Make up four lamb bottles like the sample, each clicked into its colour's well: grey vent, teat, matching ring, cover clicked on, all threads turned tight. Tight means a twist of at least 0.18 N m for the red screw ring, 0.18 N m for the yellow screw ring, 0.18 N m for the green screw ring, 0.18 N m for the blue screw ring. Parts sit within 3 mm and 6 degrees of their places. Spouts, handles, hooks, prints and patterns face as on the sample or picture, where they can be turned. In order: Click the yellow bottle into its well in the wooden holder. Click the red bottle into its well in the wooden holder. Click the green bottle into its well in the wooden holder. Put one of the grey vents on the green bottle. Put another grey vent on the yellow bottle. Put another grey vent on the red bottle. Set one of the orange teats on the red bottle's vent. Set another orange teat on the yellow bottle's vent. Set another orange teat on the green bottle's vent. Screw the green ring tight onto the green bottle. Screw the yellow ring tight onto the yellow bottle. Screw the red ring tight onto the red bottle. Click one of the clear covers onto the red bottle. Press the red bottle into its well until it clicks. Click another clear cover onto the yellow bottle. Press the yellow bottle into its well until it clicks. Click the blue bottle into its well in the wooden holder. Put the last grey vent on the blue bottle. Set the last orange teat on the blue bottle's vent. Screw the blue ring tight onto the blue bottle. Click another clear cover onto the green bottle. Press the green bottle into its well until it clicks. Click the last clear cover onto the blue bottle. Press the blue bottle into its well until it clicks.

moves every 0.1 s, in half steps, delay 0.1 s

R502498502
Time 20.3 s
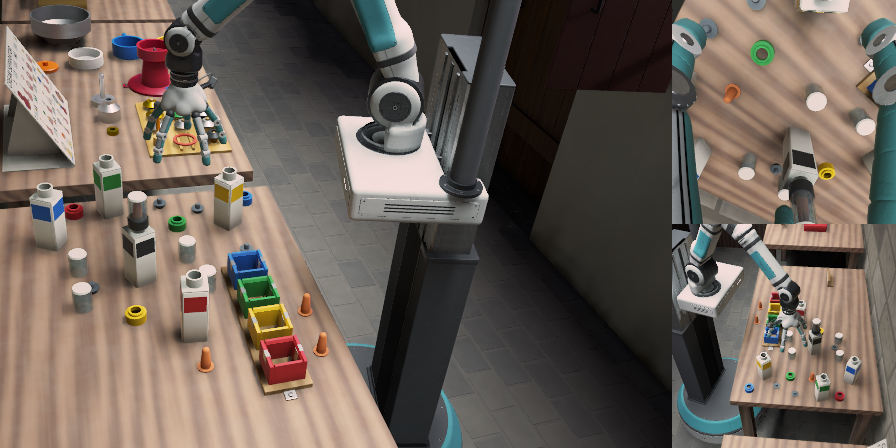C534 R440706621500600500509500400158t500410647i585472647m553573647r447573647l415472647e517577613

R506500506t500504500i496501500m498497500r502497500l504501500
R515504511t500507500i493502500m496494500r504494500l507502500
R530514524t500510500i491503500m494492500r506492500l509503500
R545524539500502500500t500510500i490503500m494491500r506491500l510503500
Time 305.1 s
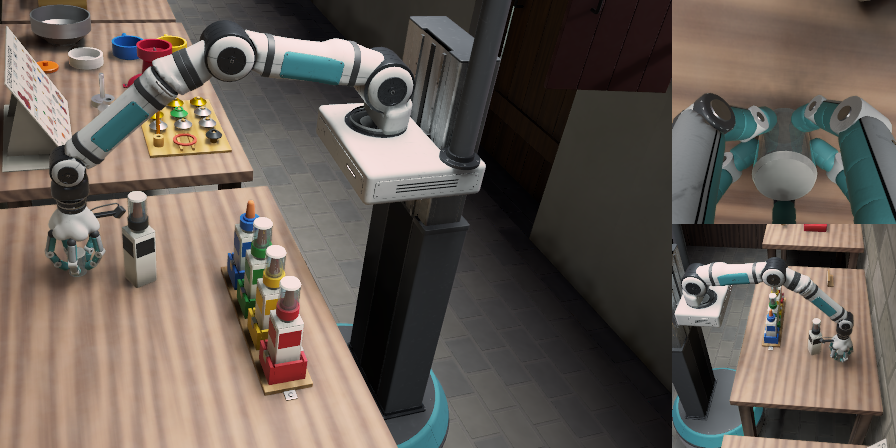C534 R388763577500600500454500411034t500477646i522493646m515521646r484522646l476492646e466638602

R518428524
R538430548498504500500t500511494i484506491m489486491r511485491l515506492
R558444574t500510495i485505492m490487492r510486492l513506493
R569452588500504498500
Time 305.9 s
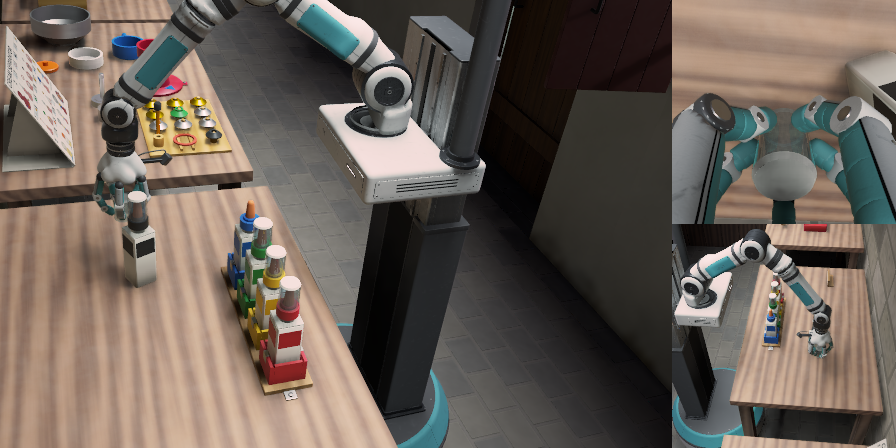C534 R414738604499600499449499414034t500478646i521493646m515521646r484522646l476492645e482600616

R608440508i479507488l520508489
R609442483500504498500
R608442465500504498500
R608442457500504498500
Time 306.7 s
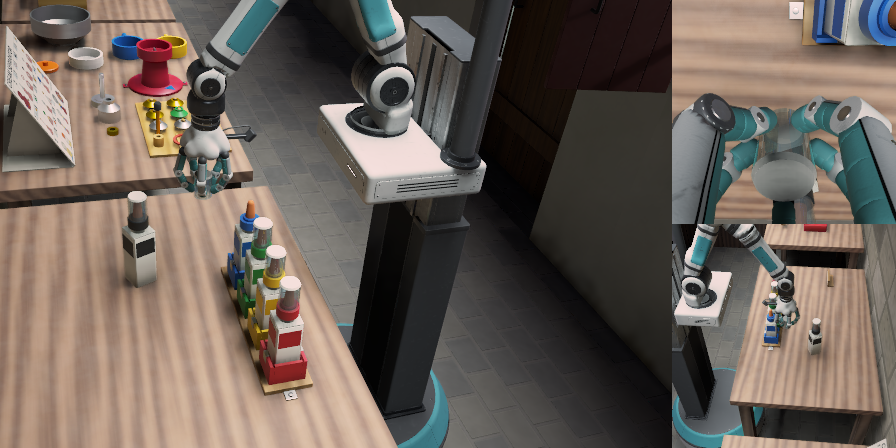C534 R461713591499600500443500418034t500478645i521493645m515521646r484521646l476492645e523573617

R600446455500504498500
R586458463m485482488r515481487l519509489
R568474472498502498500
R542494483498502498500
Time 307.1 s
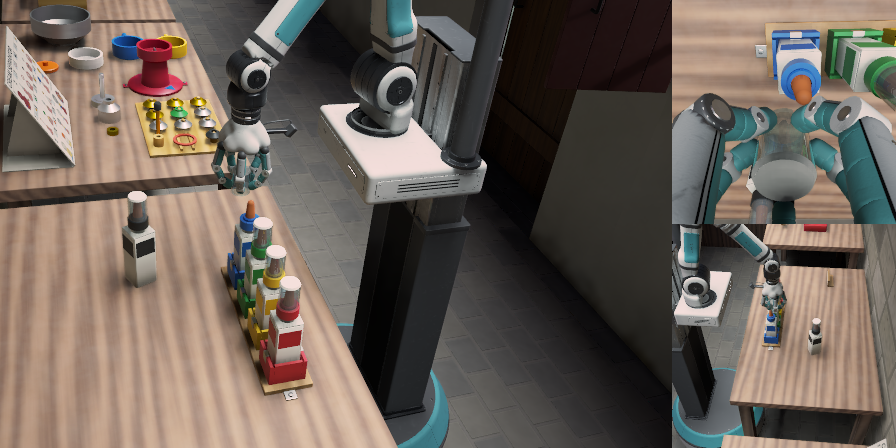C534 R480705583499600500441500419034t500478645i521493645m515521646r484522646l476492645e540570622

R520510491498502498500
R505510497t500512494i482506491m487485490r513483490l516507492
R500504500t500510495i486505493m489487492r510486492l512506494
hold
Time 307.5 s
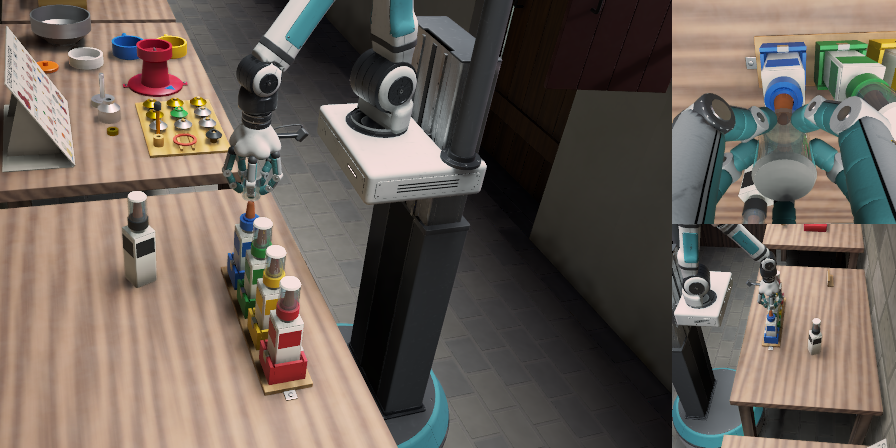C534 R482706582500600500441500420034t500477645i521493646m515521646r484522646l476492646e540570622

hold
Rr511486492
R500498502
R498498502
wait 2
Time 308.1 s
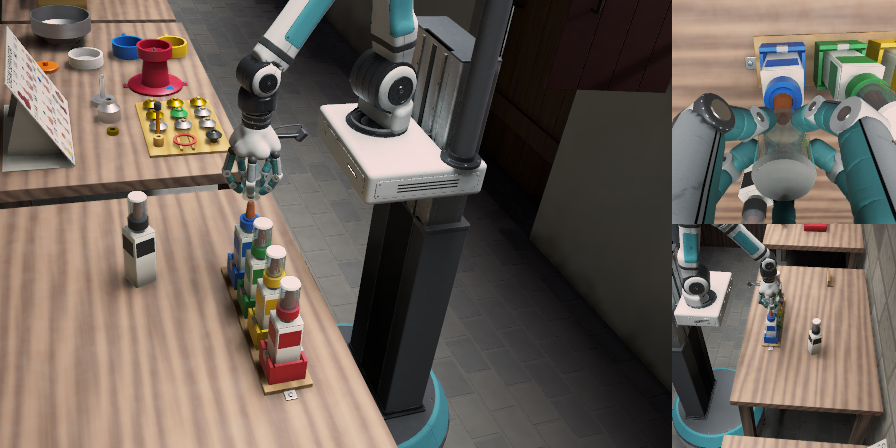C534 R482706582500600500441500420034t500477646i521493646m515521646r484522646l475492646e540570622

hold
R501512504
R501526504
R502542502
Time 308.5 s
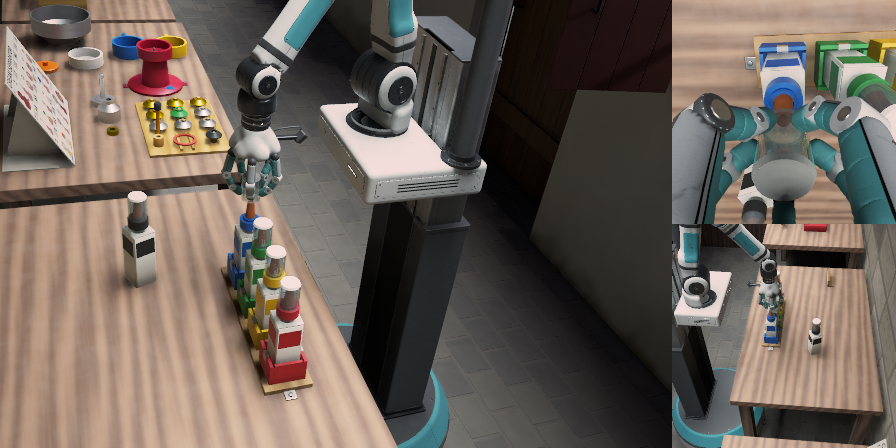C534 R482710582500600500441500420034t500477646i521493646m515521646r484522646l475492646e538570620

R500552502
R500548502
R502538502m488487492r511485491l512507494
R502532502
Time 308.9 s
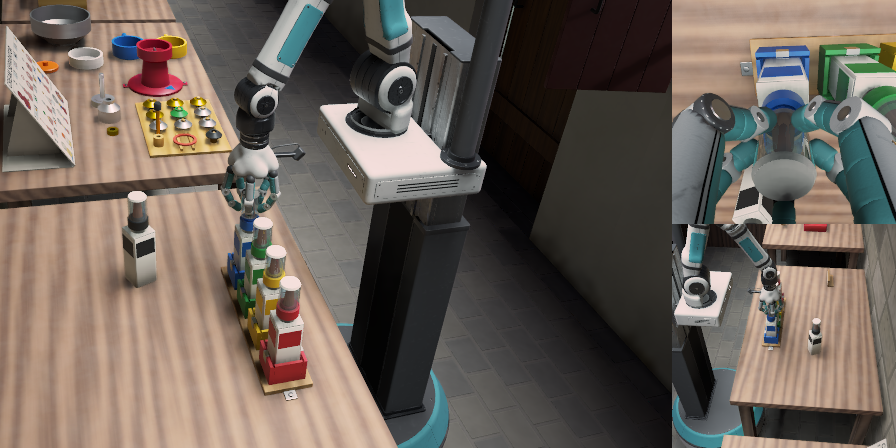C534 R482720582500600500441500420034t500477645i521493646m515521646r484522646l475492646e529572614

R501528504
R500528502t500512494i484506491m490486492r511486492l515505492
R500536502t500513494i482506490m489484491r512484491l517506491
Rt500515493i480507489m487482489r513482490l519507490
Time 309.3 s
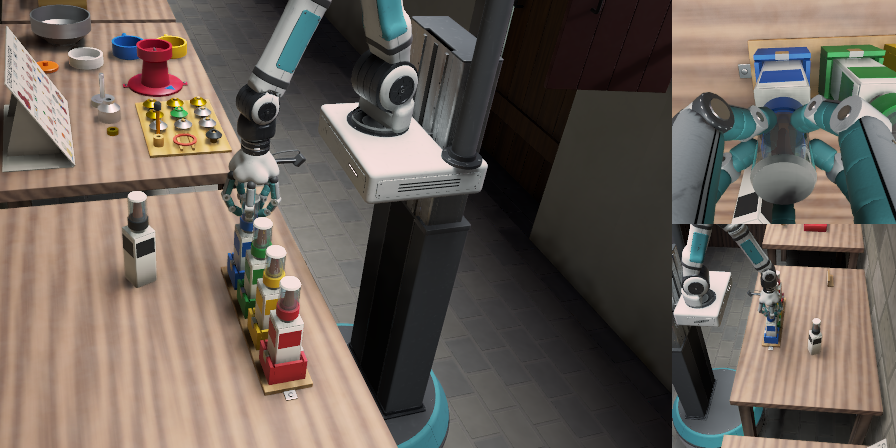C534 R482721582499600499441499420033t500477645i521493644m515520645r484521645l476491644e527573613

Ri479507489r514482489l520508490
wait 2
R500520502t500508497i489504496m493491496r507491496l510504496
R500508502t500501500i499500500m499500500r500500501l501500500
R498508502t500499500i500500499m500501500l499500500
